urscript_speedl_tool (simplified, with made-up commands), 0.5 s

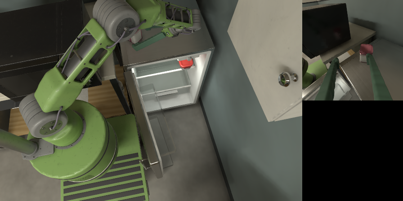R -112 861 768, -74 60 31, 37 -1 93, 121. Camera 1347, -6 91 42, 100 7 0

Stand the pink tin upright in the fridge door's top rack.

speedl(in_tool([0.053, 0.132, 0.056, -0.45, 0.05, 0.37]), a=5)
rq_move(34)
